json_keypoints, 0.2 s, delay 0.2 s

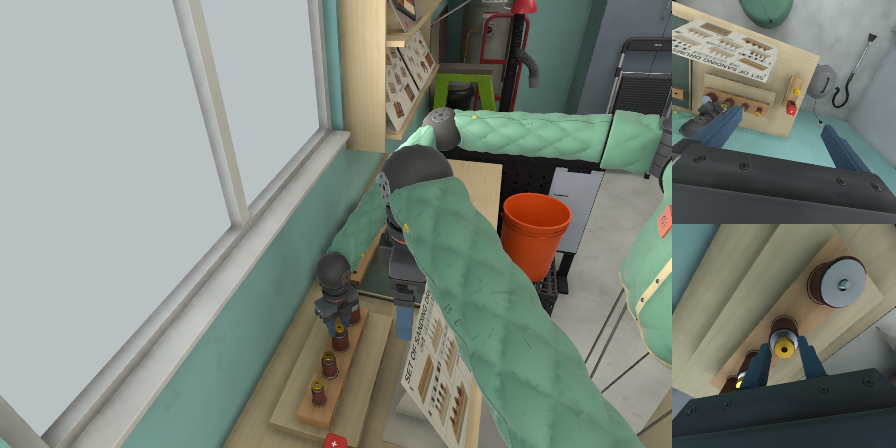R 829 42 148, 0 0 -100, -62 -79 0, 37. L 619 319 583, 0 0 -100, 0 100 0, 110. Base. Camera 581 770 1058, 25 -77 -59, -96 -26 -6
{"right": {"points": [829.4, 41.6, 267.7, 846.9, 64.5, 147.7, 811.4, 19.4, 147.7]}, "left": {"points": [619.2, 318.8, 702.7, 618.9, 383.9, 582.7, 619.0, 253.9, 582.6]}, "base": [0.0, 0.0, 0.000]}

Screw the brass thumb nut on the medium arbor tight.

{"right": {"points": [829.7, 41.5, 267.3, 823.4, 69.3, 147.2, 834.6, 13.0, 147.3]}, "left": {"points": [619.3, 318.8, 702.6, 619.0, 383.8, 582.7, 619.1, 253.8, 582.6]}}
